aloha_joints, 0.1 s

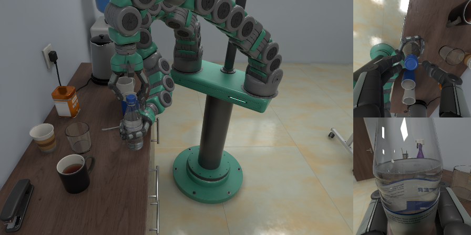R joints -16 15 24 36 -25 -31 54, 746 -56 88, 99 12 0, 12 -99 0, 0, tips 0 -10 143, 12 6 144, -12 6 144. L joints -25 19 1 3 -1 37 160, 702 -63 224, 0 0 -100, 73 -68 0, 42, tips 0 30 146, 12 -29 147, -12 -29 146. Camera 1179 397 635, -68 -40 -61, -53 85 4
[-0.435, 0.324, 0.020, 0.055, -0.025, 0.649, 2.786, 0.33, 0.000, 0.030, 0.146, 0.012, -0.029, 0.147, -0.012, -0.029, 0.146, -0.288, 0.270, 0.420, 0.621, -0.434, -0.542, 0.937, 0.00, 0.000, -0.010, 0.143, 0.012, 0.006, 0.144, -0.012, 0.006, 0.144]

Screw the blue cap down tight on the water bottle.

[-0.435, 0.324, 0.020, 0.054, -0.025, 0.650, 2.786, 0.31, 0.000, 0.027, 0.146, 0.012, -0.026, 0.147, -0.012, -0.027, 0.146, -0.286, 0.273, 0.418, 0.620, -0.440, -0.545, 0.943, 0.00, 0.000, -0.005, 0.141, 0.012, 0.004, 0.144, -0.012, 0.003, 0.143]
